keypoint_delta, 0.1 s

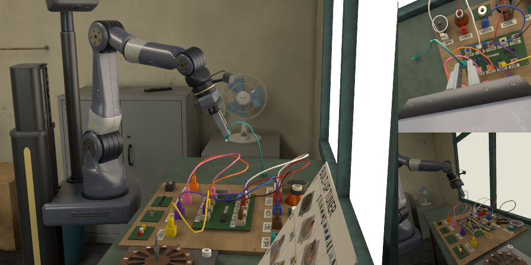R 69 319 1452, 43 90 -5, -15 1 -99, 15. Base. Camera 1317, 0 22 98, 100 2 0

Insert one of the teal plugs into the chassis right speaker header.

R496528440526485482530485511 B500500500
